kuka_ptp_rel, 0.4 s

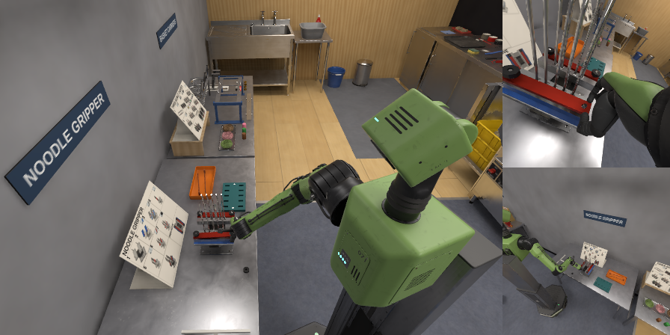R joints -23 40 90 -75 129, 265 -526 915, 20 -8 -98, -36 -93 0, 13, tips 18 27 107, 18 66 108, 7 44 63, -10 42 56. Torso joints 941. Base. Camera 437 226 1973, -26 -71 -65, -93 36 -2

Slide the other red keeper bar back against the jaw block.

PTP_REL {A1 2.01, A2 -1.36, A3 -2.98, A4 0.18, A5 -2.78}
GRIP(0.0)
